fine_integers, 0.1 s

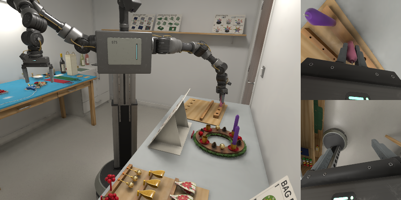R 344 -452 375, 0 0 -100, 0 -100 0, 110. L -16 828 90, 0 17 -99, 100 2 0, 20. Base. Camera 1397 -43 645, -92 16 -35, 16 99 3
34409,-45202,37467,-31408,10,0,11000,-1583,82830,8971,-21115,-21509,-1839,1976,0,0,0

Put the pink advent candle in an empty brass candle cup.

34426,-45193,37469,-31408,10,-1,11000,-1575,82845,9512,-21105,-21515,-1840,0,29,13,1
